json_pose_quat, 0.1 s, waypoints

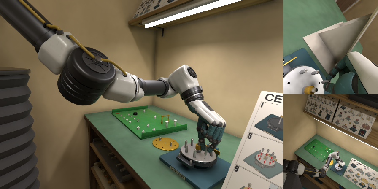R 310 -663 89, -19 5 -98, -26 -97 0, 0, tips 16 38 125, 17 56 126, 7 45 64, -10 42 58, -22 41 52. Base. Camera -167 -672 323, 89 42 -19, 44 -90 4
{"arm": {"position": [0.310, -0.663, 0.089], "rotation": [0.014, -0.986, 0.129, 0.099], "gripper": 0.000, "thumb": [0.016, 0.038, 0.125], "index": [0.017, 0.056, 0.126], "middle": [0.007, 0.045, 0.064], "ring": [-0.010, 0.042, 0.058], "little": [-0.022, 0.041, 0.052]}, "base": [0.000, 0.000, 0.000]}

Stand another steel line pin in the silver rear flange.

{"arm": {"position": [0.310, -0.664, 0.085], "rotation": [0.013, -0.987, 0.129, 0.099], "thumb": [0.017, 0.046, 0.122], "index": [0.018, 0.048, 0.123], "ring": [-0.011, 0.043, 0.058], "little": [-0.021, 0.041, 0.052]}, "base": [0.000, 0.000, -0.001]}
